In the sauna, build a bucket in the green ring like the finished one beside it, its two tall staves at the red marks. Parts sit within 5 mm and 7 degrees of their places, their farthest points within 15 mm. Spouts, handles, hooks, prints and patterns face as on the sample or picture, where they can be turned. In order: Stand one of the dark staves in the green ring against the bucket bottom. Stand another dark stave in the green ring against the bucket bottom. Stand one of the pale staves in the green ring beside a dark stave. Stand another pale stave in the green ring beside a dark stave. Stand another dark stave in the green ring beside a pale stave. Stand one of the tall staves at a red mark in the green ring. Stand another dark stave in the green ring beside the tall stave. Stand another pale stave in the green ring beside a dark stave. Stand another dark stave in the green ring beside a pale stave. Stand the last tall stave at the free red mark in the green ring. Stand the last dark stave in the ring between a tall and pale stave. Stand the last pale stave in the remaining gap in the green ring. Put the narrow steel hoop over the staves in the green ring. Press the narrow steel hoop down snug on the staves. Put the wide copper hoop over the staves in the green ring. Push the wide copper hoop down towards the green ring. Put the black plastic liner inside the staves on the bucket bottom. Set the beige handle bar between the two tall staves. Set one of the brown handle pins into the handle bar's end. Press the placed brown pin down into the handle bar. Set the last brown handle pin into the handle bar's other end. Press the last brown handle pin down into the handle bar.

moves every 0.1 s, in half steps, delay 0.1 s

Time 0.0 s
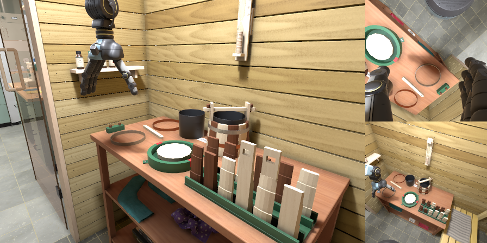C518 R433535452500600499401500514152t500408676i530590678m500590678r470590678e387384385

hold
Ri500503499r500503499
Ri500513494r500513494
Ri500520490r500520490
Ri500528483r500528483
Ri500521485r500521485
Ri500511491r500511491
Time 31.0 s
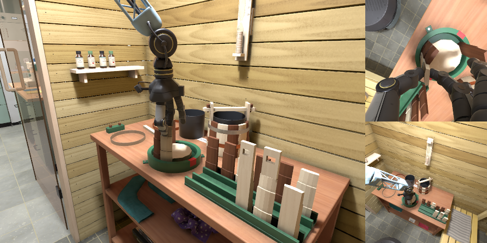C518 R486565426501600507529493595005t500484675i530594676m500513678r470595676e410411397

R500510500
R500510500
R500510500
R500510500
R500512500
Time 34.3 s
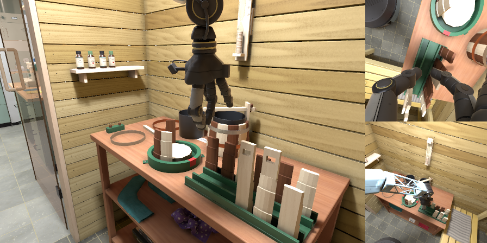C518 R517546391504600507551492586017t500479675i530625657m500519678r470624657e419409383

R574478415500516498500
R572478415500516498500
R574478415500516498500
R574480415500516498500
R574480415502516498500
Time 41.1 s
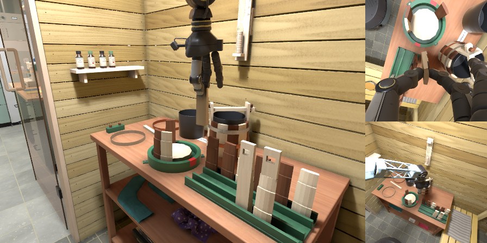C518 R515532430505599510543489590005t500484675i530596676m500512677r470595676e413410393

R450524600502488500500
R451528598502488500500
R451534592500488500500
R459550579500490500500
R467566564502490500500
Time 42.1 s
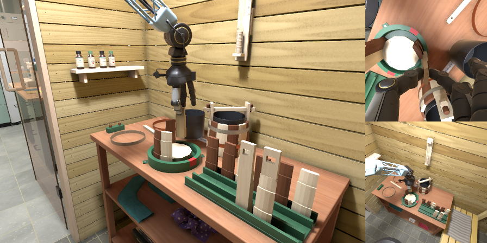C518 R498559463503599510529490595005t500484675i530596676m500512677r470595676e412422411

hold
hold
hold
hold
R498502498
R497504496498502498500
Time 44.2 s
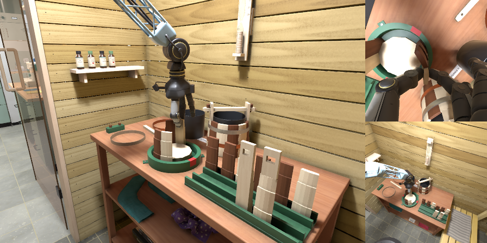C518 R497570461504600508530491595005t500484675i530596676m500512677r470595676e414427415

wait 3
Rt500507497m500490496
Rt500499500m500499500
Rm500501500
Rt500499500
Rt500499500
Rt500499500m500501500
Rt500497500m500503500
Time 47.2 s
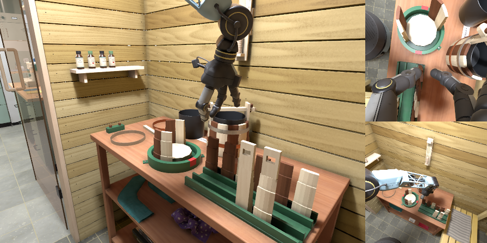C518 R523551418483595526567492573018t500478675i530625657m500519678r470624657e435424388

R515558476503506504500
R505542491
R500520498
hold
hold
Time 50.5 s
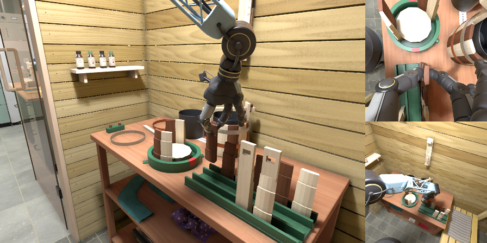C518 R524559417488594533584492554005t500484675i530605671m500512677r470605671e440429387

R474496547500598500500r500493504
R476502547500598500500i500495502e422468552
R478502544500590498500i500495502e423478560
R480502542500582498500e427488563
R481500538500574498500i500496502e431498567
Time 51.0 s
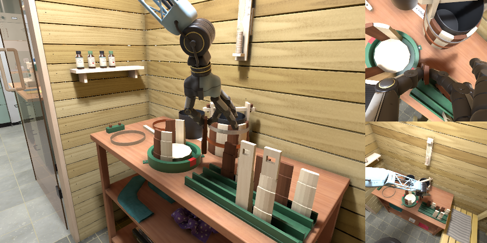C518 R519558429516594531596492474005t500484675i530598675m500512677r470597676e422419397

R483502536500568500500
R483502534498566500500
R486502532498564500500
R485502534498562500500
R486504532498560500500
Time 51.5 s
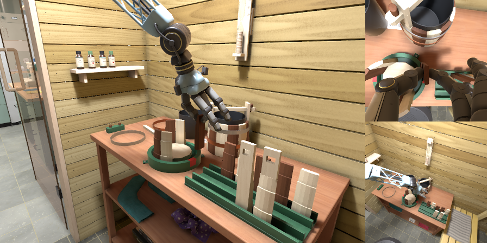C518 R515558437531594517564492424005t500484675i530595676m500512677r470597676e404422416

R488504533498560500500
R488502533498560498500e427578591
R488502531498560498500e432588588
R488504533500560500500e441592579
R488504531500560500500
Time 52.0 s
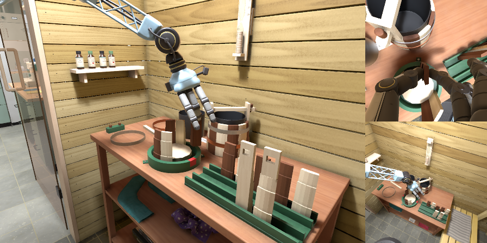C518 R512558444535594498516492402005t500484675i530594677m500512677r470597676e386439438

R488504531500562500500
R488502533498566500500
R490502533498568500500
R490504533500568500500
R490504533500568500500
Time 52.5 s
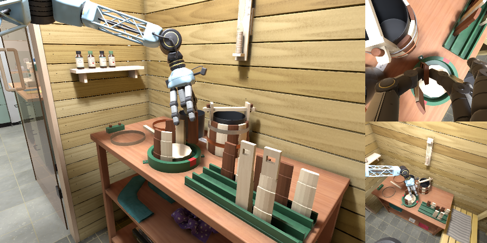C518 R509558453528593479460491409005t500484675i530594677m500512677r470597676e378462452

R490506529500564500500e526566516
R493516523500550502500e527556510
R496520516502532502500e524534503
R499512506502516500500
hold
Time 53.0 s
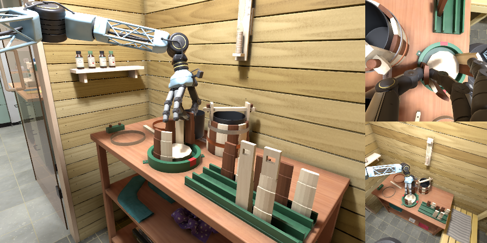C518 R507561459517594469425492435005t500484675i530594677m500512677r470597676e383477456

hold
hold
R500500498
R497502496
R495506495
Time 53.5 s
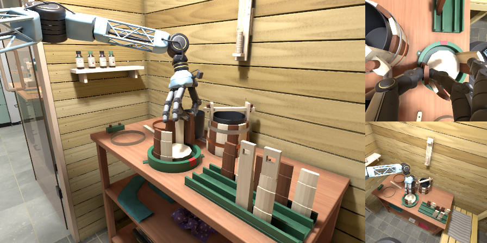C518 R507562458516594469424492435005t500484675i530594677m500512677r470597676e384477456

R495508495
R497508496500502500500
R497508496
R497510496
R498510498
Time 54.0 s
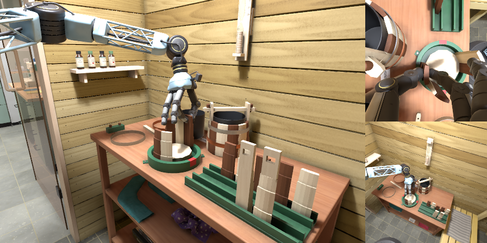C518 R506564457516594469424492436005t500484675i530594677m500512677r470597676e383478456

R500510498
R500510500
R498510500
R498510500
R500510500
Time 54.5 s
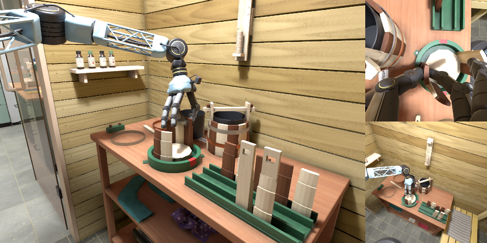C518 R505566457516594469424492436005t500484675i530594677m500512677r470597676e383479457

R500510500
R500510500
R500510500
R500510500
R500510500
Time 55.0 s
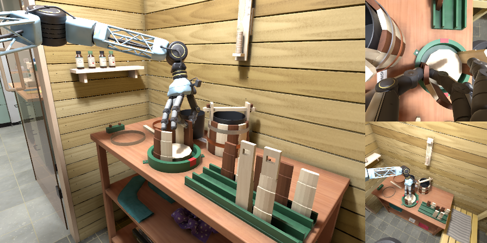C518 R505569457516594469424492436005t500484675i530594677m500512677r470597676e383480457

R498510500
hold
R500500500
hold
hold
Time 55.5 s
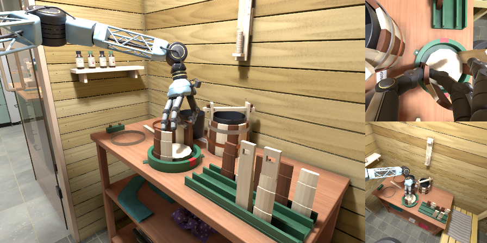C518 R505570457516594469424492436005t500484675i530594677m500512677r470597676e383480457

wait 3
Rt500509497m500487495
Rt500502499m500497499
Rt500499500m500501500
hold
Rt500499500
Rt500499500m500500499
Rt500497500m500502500
Rt500496500m500503500
Rt500497500m500502500
Ri500514493m500503500r500513493
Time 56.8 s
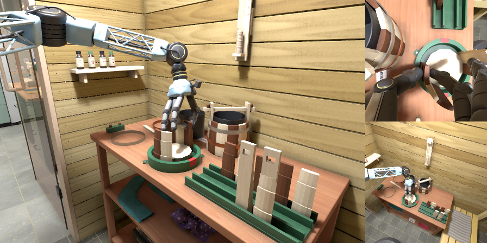C518 R505570457516594469424492436013t500480675i530594677m500516678r470597676e383480457

R500492500i500519489r500520488
R500472500i500522486r500520487
R501448494500494502500i500515489r500514489
R507428477502478502500i500512491r500506495
R514424457503460504500i500507494r500505496
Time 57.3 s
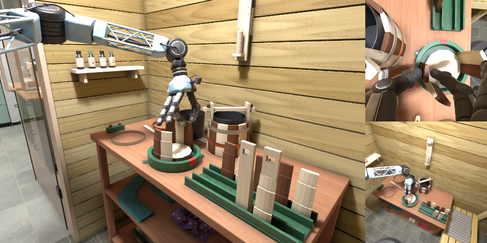C518 R505565457516594469425492435017t500478675i530617663m500519678r470618663e383477456

R518442440505446505500e493414473
R521466432503438506500i500502498r500505496e502412466
R523480432503434506500r500503497e516410458
R523482432503434506500r500502498e527406447
R523486432501434506500r500503497
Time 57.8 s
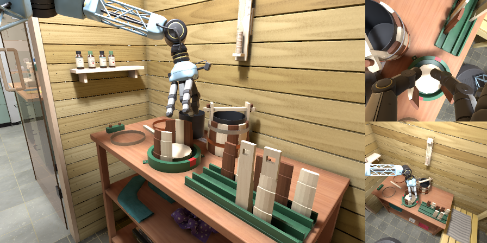C518 R510552443523596482463491407017t500478675i530624657m500519678r470623659e383455448

R523488432499436506500
R523486432499436506500
R523486432499434506500
R525486431499432506500
R526488429497432508500
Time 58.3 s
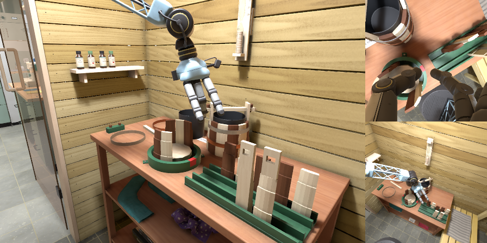C518 R516549426524597497521491403017t500478675i530625657m500519678r470622659e395433431

R526486427497430508500e563454420
R526486427495428505500e561462421
R528486425495426505500e561468419
R529486421493424505500
R531486419491420505500
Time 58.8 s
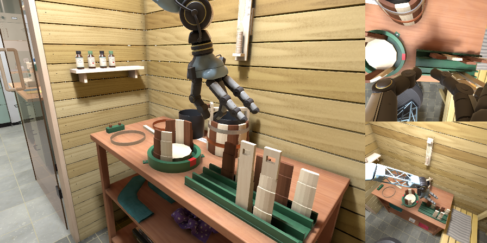C518 R523546407517598506576491435017t500478675i530625657m500519678r470622659e411421410

R529486417492418503500
R531484417492418503500
R530484413492416501500
R531486415490414499500
R530486413490416497500e536496440
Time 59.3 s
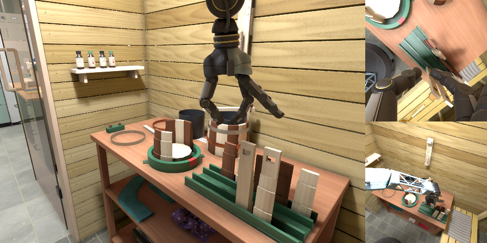C518 R530543386508599508600491503017t500478675i530625657m500519678r470622659e424416390

R529486415490418497500
R526496427492426497500
R519516450496450497500
R507530475498474498500
hold
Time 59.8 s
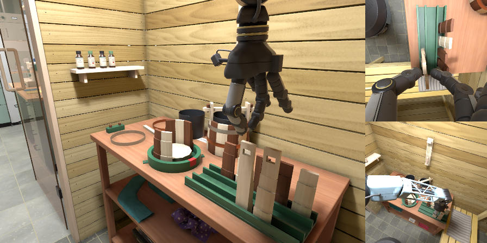C518 R537541367506600507576491564017t500478675i530625657m500519678r470622659e433416376

R500504500
hold
R500500500500500500500
hold
hold
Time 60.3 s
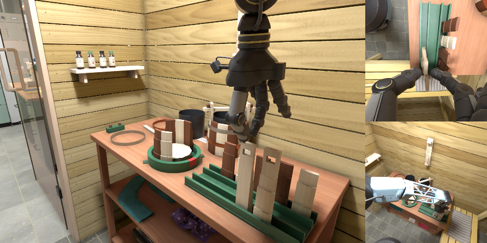C518 R538544366506600506573491567017t500478675i530625657m500519678r470622659e434417375

R500518500
R502536500
R502546500
R502540500
R498524502
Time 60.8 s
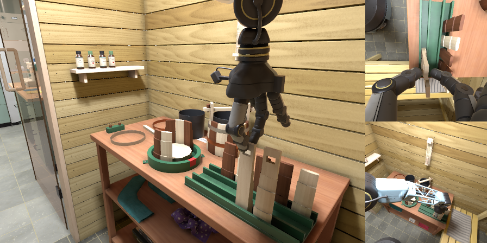C518 R538551366506600506573491567017t500478675i530625657m500519678r470622659e437419375

R500508500
R500500500
hold
Rm500499500r500503498
Rt500504500m500496500
hold
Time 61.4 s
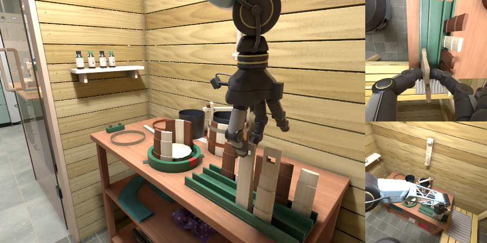C518 R538553366506600506573491567017t500478675i530625657m500519678r470623659e438420375

Rm500496500
Rt500504500m500495500
hold
Rt500504501m500495500
Rt500501499i500499501m500496498r500499501
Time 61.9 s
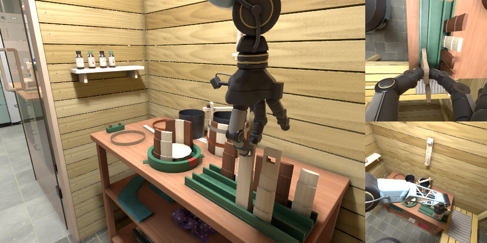C518 R538553366506600506573491567007t500483676i530625657m500513678r470625657e438420375

Rt500506497i500494505m500488494r500494505
Rt500511494i500493506m500480490r500493506
R500496500t500513494i500492506m500480490r500492506
R500478500i500492506r500492506
R500456500i500492506r500492506
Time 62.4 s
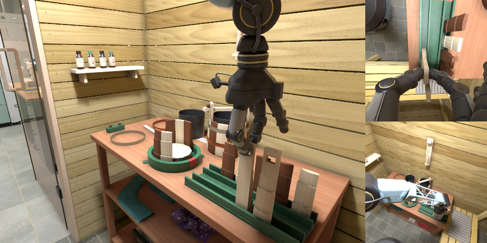C518 R538553366506600506573491567003t500484675i530617663m500511677r470617663e438420375

R495430505500498500500i500492505r500492505
R490416513500494500500i500492505r500492505
R477418533500484500500i500492505r500492505e453464504
R465432554500474500500i500492505r500492505
R452448574500464500500i500492505m500481491r500492504
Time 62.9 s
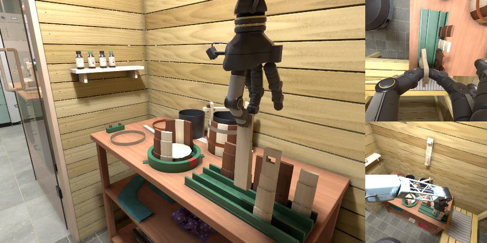C518 R535535371506600507568490573003t500484675i530605671m500511677r470605671e430413374

R447462582500458500500i500492504r500493504
R444470587500456502500r500494503
R444474591500456502500
R444474591500456500500
R442474589500456500500
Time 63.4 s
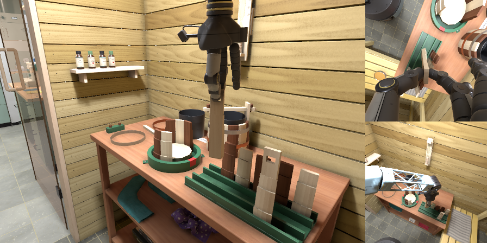C518 R521526393503600509537491593003t500484675i530596676m500511677r470596676e417405376

R440474591500456502500i500498501r500499500
R442476591500456502500
R444474589500456500500
R442474589500456500500
R442474589500456500500
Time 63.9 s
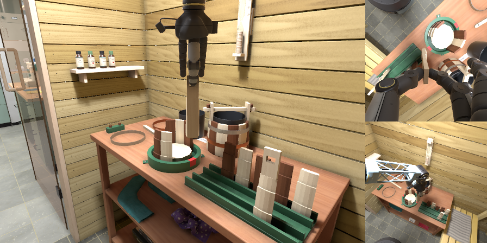C518 R506519416500600509498491600003t500484675i530594677m500511677r470594676e408400377

R442476591502456502500
R442474591502456502500
R442474589500456502500
R444476589500456500500
R444482589500458500500
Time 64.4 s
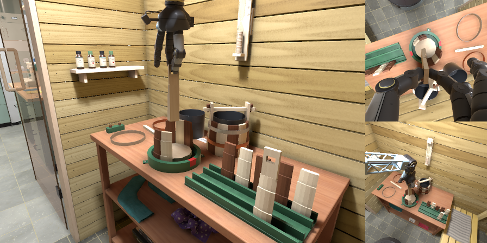C518 R491513439496600508459491591003t500484675i530594677m500511677r470594676e402399380

R447502584502460500500e490506529
R452526572502464500500
R467554552500474502500
R482570530500486502500
R494578513502494500500
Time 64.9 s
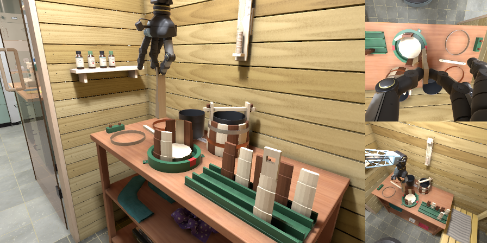C518 R479519457493600506434491574003t500484675i530594677m500511677r470594676e400401387

R496578503
R498576500
R500576498
R500566500
R500552500
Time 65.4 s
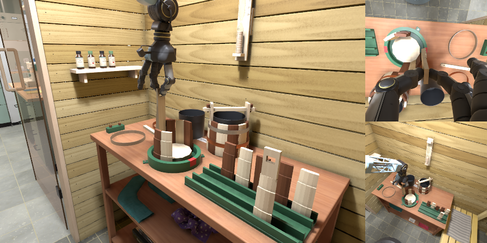C518 R479539458493600507433490573003t500484675i530594677m500511677r470594676e406406393

R500528500
hold
hold
hold
R500500500
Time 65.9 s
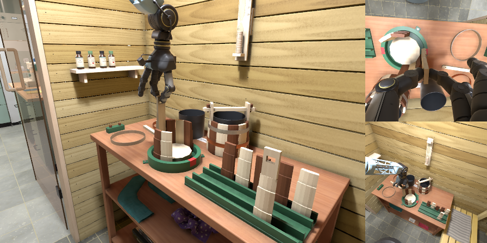C518 R479544458493600507433490573003t500484675i530594677m500511677r470594676e409409395

R498504498498500500500
R498508498496498497500
R498510498
R500510498
R501510496
R500510498
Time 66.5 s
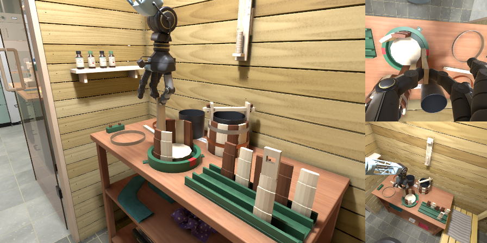C518 R479546457494600505432492573003t500484675i530594677m500511677r470594676e408409396

R500510500
R500510500
R500512498
R500512500
R500510500
